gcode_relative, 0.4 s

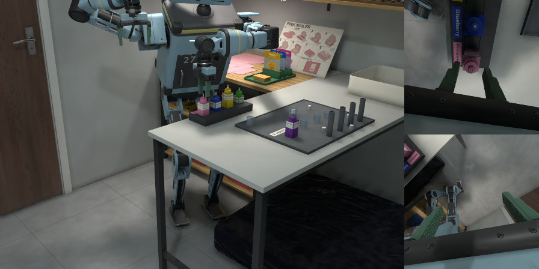R 268 -360 338, 0 0 -100, 0 -100 0, 110. L 434 -102 134, 0 0 -100, 97 25 0, 43. Base. Camera 2190 -705 736, -87 29 -40, 32 95 0

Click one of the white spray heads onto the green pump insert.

T2 G91 G1 X3.8 Y78.9 Z16.0 A0.0 B-0.1 C10.3 S42.8
